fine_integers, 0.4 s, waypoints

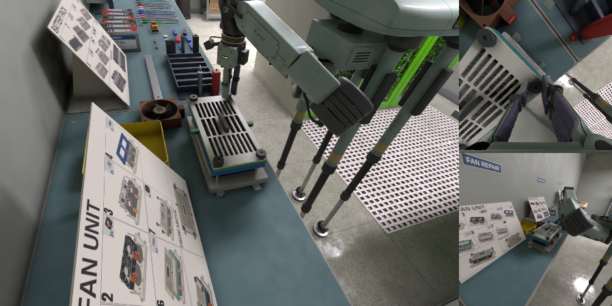R 521 -17 117, 0 1 -100, -69 -72 0, 23. Base. Camera 769 623 513, -29 -65 -70, -94 31 9
52099,-1716,11662,-29119,11638,83,2334,0,0,0

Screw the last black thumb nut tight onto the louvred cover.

52237,-1910,11653,-19957,24221,-27,1916,-19,-8,-3
